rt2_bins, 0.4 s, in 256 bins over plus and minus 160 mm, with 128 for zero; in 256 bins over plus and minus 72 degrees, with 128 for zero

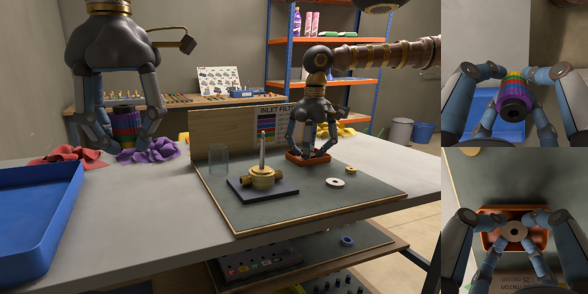R 705 -209 43, -1 0 -100, 85 52 0, 41, tips 0 -30 178, 30 -1 178, 0 30 178, -30 -1 178. L 622 357 211, 0 0 -100, -87 -49 0, 41, tips 0 30 179, 31 0 179, 0 -30 179, -30 0 179. Camera 202 439 331, 80 -50 -33, -53 -85 -2

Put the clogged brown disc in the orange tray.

0 128 128 126 128 128 127 221 128 128 128 128 128 128 128 128 128 128 128 128 128 128 128 128 128 128 221 128 128 128 128 128 128 128 128 128 128 128 128
